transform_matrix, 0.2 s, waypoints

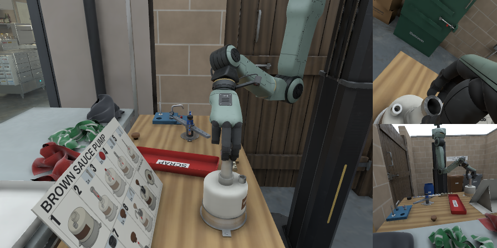R 325 349 222, -1 0 -100, 0 100 0, 33, tips 19 29 148, 31 80 150, 7 82 150, -14 52 68. Base. Camera 375 927 531, 11 -92 -38, -99 -12 1
matrix: -1.000 -0.003 -0.011 0.325 -0.003 1.000 0.004 0.349 0.011 0.004 -1.000 0.222; gripper: 0.033; thumb: 0.019 0.029 0.148; index: 0.031 0.080 0.150; middle: 0.007 0.082 0.150; ring: -0.014 0.052 0.068
base: 0.000 0.000 0.000

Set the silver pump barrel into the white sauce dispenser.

matrix: -1.000 -0.002 -0.008 0.324 -0.002 1.000 0.006 0.349 0.008 0.006 -1.000 0.193; gripper: 0.018; thumb: 0.021 0.053 0.142; index: 0.029 0.067 0.147; middle: 0.008 0.071 0.146
